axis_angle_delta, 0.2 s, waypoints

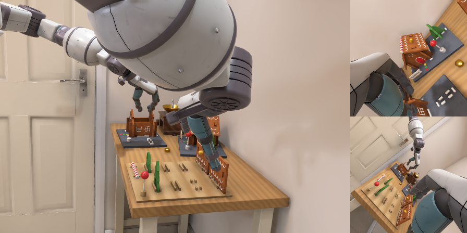R 635 -261 259, 33 34 -88, -12 94 32, 119, tips 21 -14 152, 30 130 154, 6 130 155. L 663 530 173, 6 39 -92, -100 5 -5, 23, tips 21 -36 153, 30 -79 155, 6 -79 154. Base. Camera 371 -930 480, 28 93 -22, 96 -27 6

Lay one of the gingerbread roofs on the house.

right position: 0.0 0.0 0.0; thumb: 0.0 0.0 0.0; index: 0.0 0.0 0.0; middle: 0.0 0.0 0.0
left position: 3.5 -10.6 -0.6; rotation: -0.97 -0.23 0.03 2.5; gripper: 2.3; thumb: 0.0 0.1 0.0; index: 0.0 0.0 0.0; middle: 0.0 0.0 0.0
base: 0.0 0.0 0.1
